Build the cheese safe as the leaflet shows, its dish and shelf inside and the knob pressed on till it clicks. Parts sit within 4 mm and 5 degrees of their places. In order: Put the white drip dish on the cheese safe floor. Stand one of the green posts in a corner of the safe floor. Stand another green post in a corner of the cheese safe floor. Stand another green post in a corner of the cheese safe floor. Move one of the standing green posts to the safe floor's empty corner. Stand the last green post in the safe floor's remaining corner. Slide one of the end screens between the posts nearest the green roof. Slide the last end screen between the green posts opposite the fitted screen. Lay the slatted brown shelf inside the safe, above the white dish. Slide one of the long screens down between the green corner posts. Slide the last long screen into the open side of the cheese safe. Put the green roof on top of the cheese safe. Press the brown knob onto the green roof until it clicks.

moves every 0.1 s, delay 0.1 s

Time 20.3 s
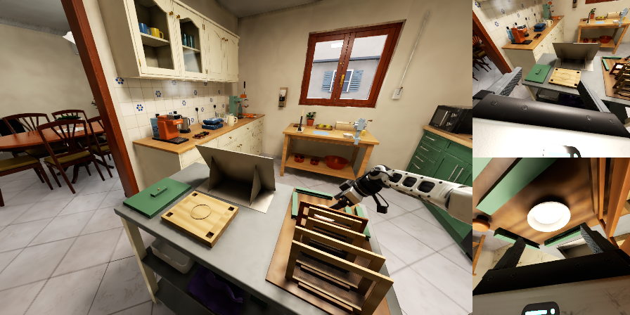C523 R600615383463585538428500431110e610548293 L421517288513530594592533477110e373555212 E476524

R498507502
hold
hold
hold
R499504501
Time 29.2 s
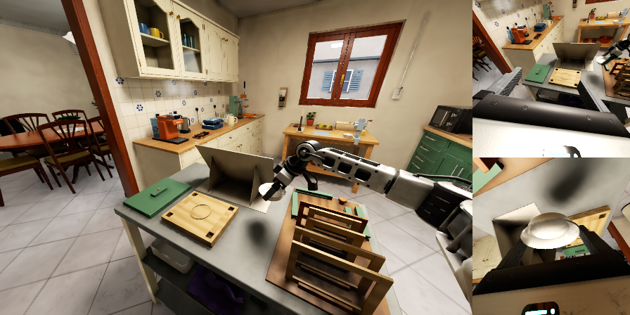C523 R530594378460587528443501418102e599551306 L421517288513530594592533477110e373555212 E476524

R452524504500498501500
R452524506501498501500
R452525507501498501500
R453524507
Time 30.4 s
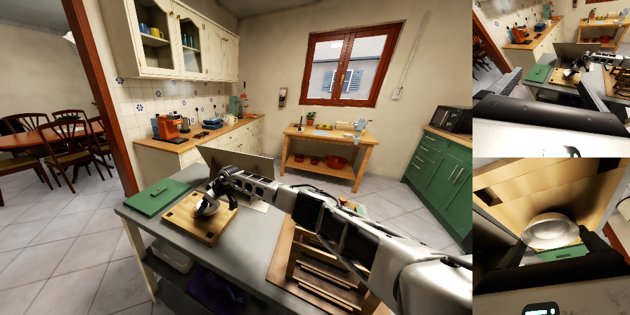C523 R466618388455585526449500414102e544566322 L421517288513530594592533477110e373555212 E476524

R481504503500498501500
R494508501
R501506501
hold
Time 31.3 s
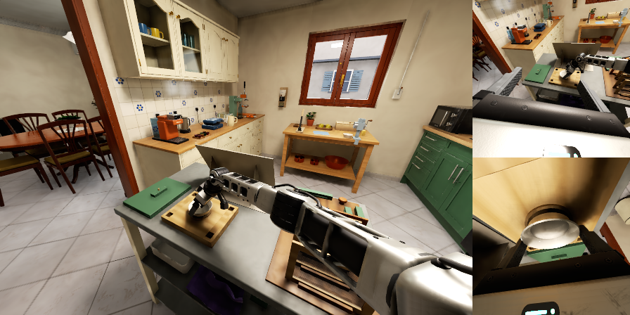C523 R459621390453585525451499413102e530564321 L421517288513530594592533477110e373555212 E476524

R499505500
R500504500
hold
hold
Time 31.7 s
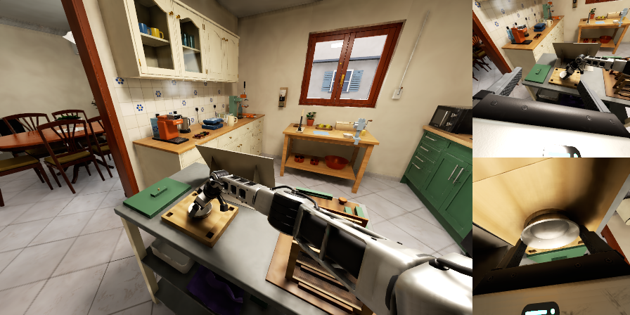C523 R458624389453585525451499413102e529565320 L421517288513530594592533477110e373555212 E476524

hold
R500500500500500500510
hold
hold
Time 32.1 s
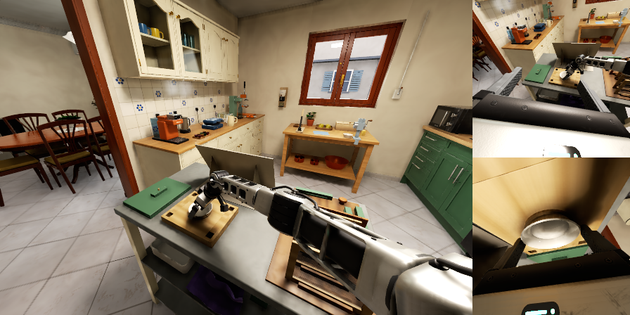C523 R459624390453585525451499413110e529565320 L421517288513530594592533477110e373555212 E476524

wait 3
R503494498
R506486497
R512475495
R518468492500501500500
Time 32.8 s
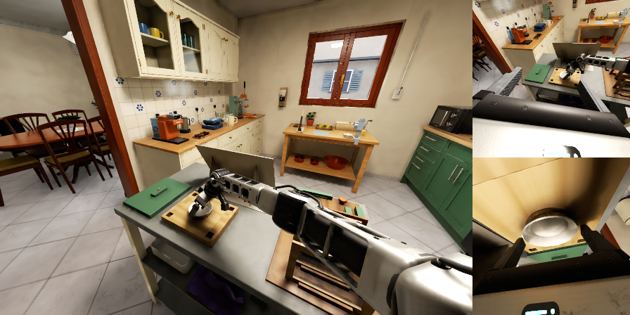C523 R460621389453585525451499413110e533565321 L421517288513530594592533477110e373555212 E476524

R532477493500505500500
R545492494500510499500
R553500496500514499500
R556500497500516500500
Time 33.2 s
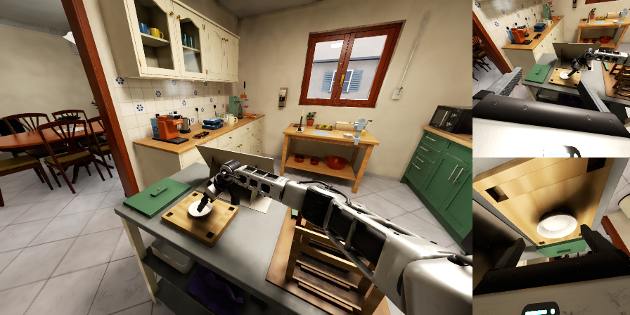C523 R473612386456585530444500417110e552564323 L421517288513530594592533477110e373555212 E476524

R557499497500517499500
R558499498500518499500
R558498499501520499500
R558497501501521498500
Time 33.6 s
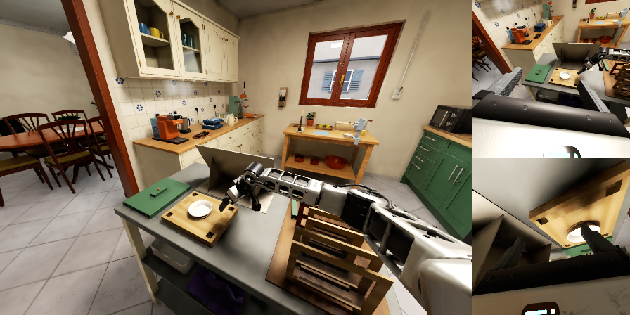C523 R498611384466585540425502434110e574563318 L421517288513530594592533477110e373555212 E476524

R558496501501521498500
R559495502502521499500
R559494502502521499500
R559494502501520499500
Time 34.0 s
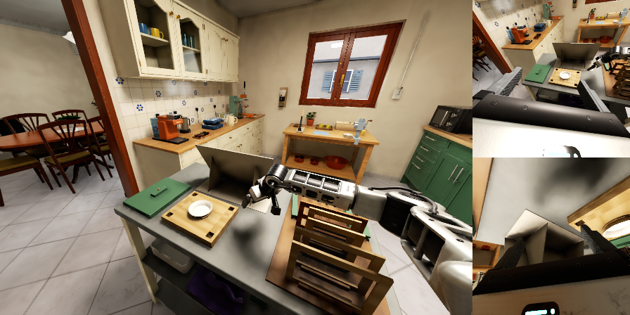C523 R523609384482584551408505460110e589560311 L421517288513530594592533477110e373555212 E476524

R558494503500519500500
R558493502500518501500
R558494501500517501500
R558495499500516501460
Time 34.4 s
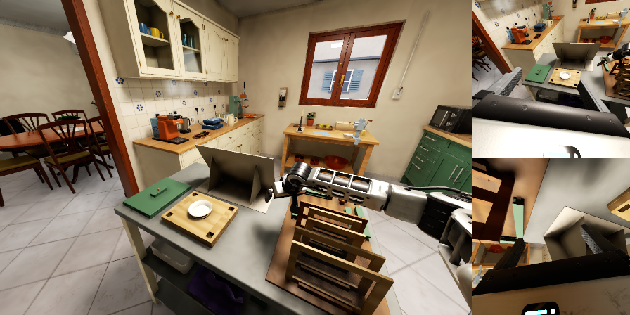C523 R549607385498584554401505489110e600555303 L421517288513530594592533477110e373555212 E476524

R557497497499515501460
R557500495499514502460
R557502493499512502460
R557503492498511502460
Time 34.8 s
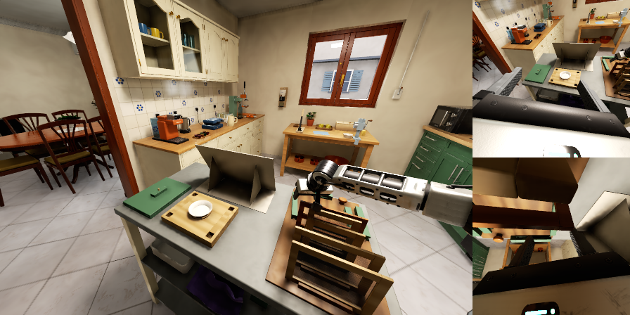C523 R574605384508584553401502511070e608548295 L421517288513530594592533477110e373555212 E476524

R557505492498510501488
R556507492499510501500
R556508492499510501500
R556508492499510501500
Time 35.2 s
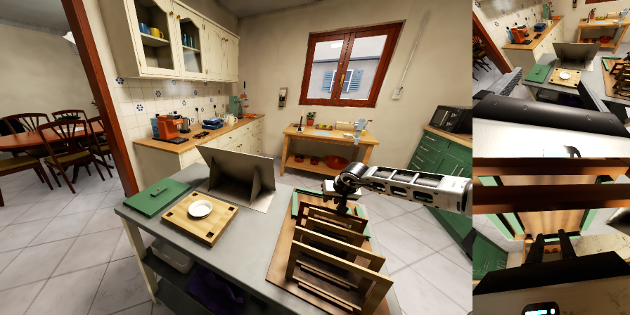C523 R598607380514586550404500527029e614540287 L421517288513530594592533477110e373555212 E476524

R556510492499510500500
R554512493499510500500
R546516496499508500500
R534519500500506500500
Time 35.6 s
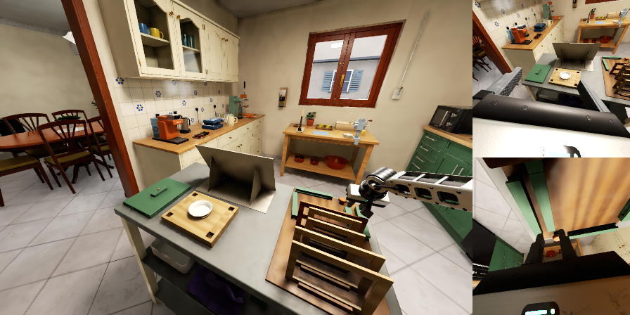C523 R623612376520587546409500541029e615538284 L421517288513530594592533477110e373555212 E476524

R519518502500504500500
R508514503
R501507502500500499500
hold
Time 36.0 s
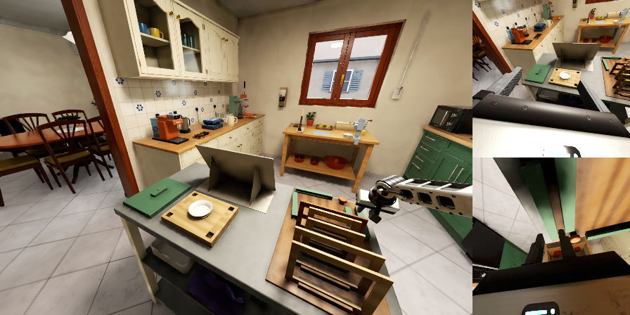C523 R633619377523587544412500547029e614542287 L421517288513530594592533477110e373555212 E476524

R500500500
hold
hold
hold
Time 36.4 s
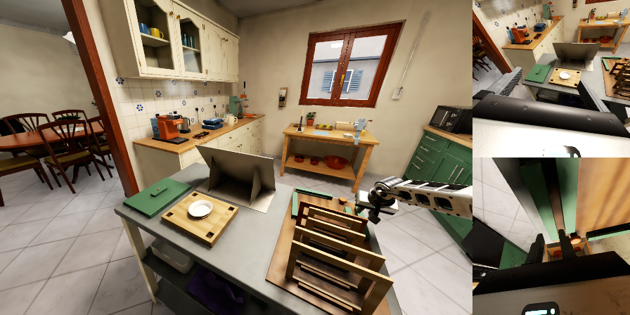C523 R633620377523587544412500547029e613542287 L421517288513530594592533477110e373555212 E476524

R500502500500500501500
R501506501
R502510502
R502513504
R502516505
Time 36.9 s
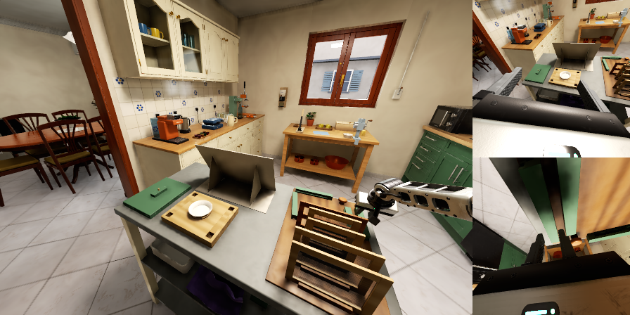C523 R633622377523587544412500547029e613544288 L421517288513530594592533477110e373555212 E476524

R503517505
R503516505
R502511504
R501507503
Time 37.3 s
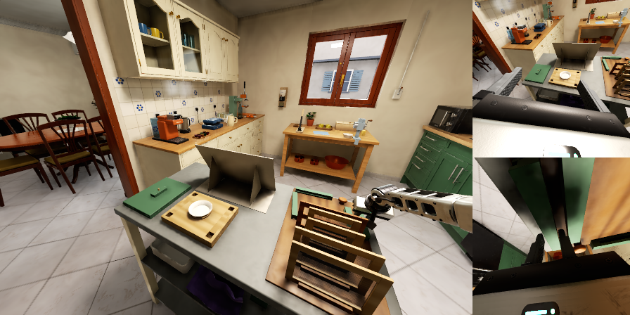C523 R634629379523587544412499547029e610549291 L421517288513530594592533477110e373555212 E476524

hold
hold
hold
R500500500500500500471
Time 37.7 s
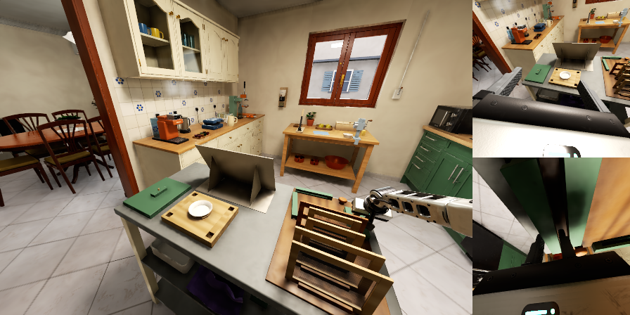C523 R634631380523587544412499547029e609551292 L421517288513530594592533477110e373555212 E476524

hold
hold
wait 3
R500493500
R499483500
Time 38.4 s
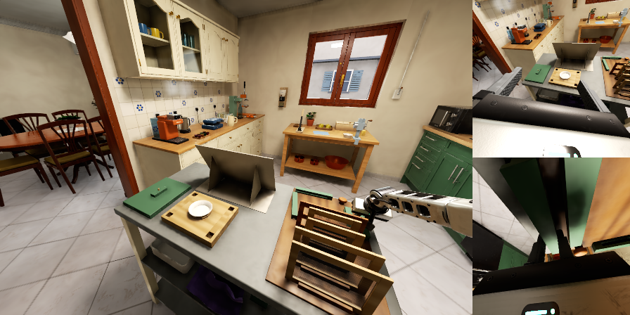C523 R635631380523587544412499547023e609551292 L421517288513530594592533477110e373555212 E476524

R499469500
R497458500499499500500
R491451500498497500500
R484450500496494500500
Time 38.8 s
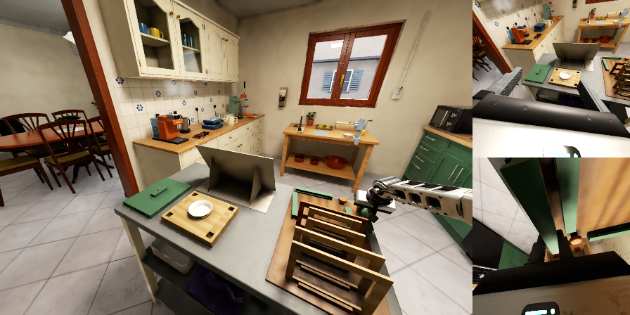C523 R634619380523587544411500546023e612545289 L421517288513530594592533477110e373555212 E476524

R473456501493489499500
R462464501491485499500
R453474501491481498500
R449483501491478497500
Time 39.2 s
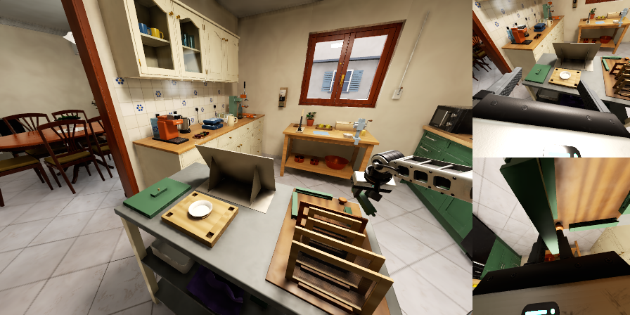C523 R622600380517591539405504532023e613540288 L421517288513530594592533477110e373555212 E476524

R446491500491476495500
R445496500491474495500e489509517
R445499500492473494500e487508519
R446501499493473493500e485509520
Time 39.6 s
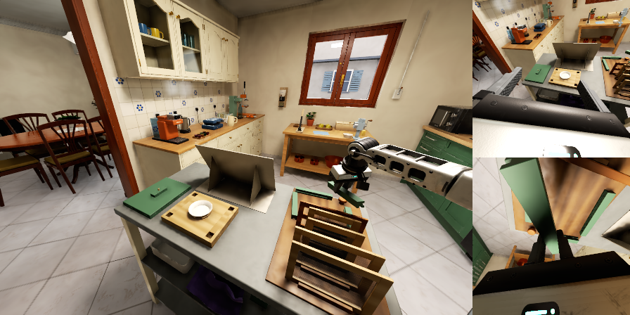C523 R600595381511594531401513495023e610544293 L421517288513530594592533477110e373555212 E476524

R447502499493473493500e483511520
R448503499494472492500e481510521
R448504498495472491500
R448504497495473491500
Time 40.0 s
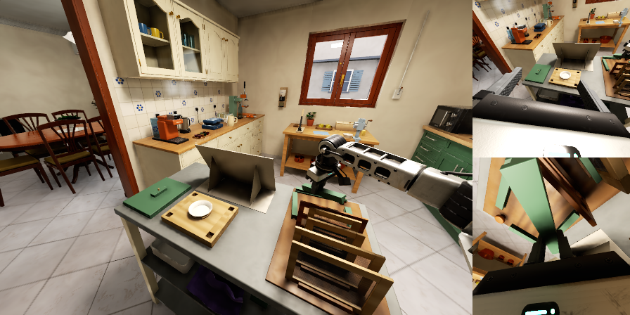C523 R576595381510596525414521454023e603548302 L421517288513530594592533477110e373555212 E476524

R448504497496473491500
R448505497496473490500
R448507495496473489500
R448508494497474489500
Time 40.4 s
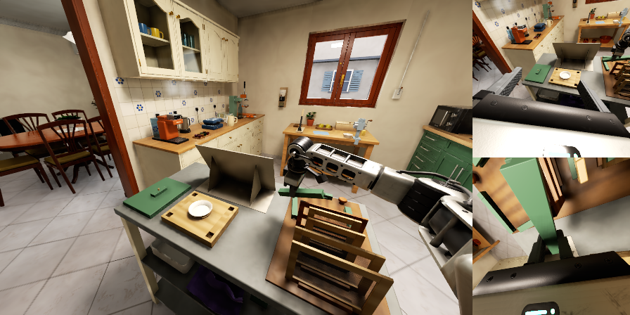C523 R554597380514596524443527422023e592552311 L421517288513530594592533477110e373555212 E476524

R449509491497475489500
R450511488497475489500
R452515484497476489500
R454517482497477489500
